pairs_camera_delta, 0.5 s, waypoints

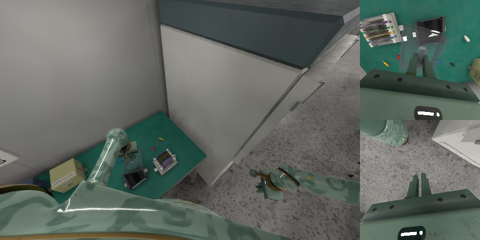R 389 339 589, 1 65 76, 21 -74 64, 8. L -276 214 690, 1 65 76, -96 22 -18, 15. Base. Camera 870, 0 -65 -76

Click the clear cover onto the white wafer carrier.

R: position x=+1 y=+0 z=+0 grip=+1 | L: position x=+83 y=-19 z=+18 rotation rx=+0.5 ry=+21.5 rz=+25.1 grip=-5 | base forward=+0 left=+0 turn_left=+0.0
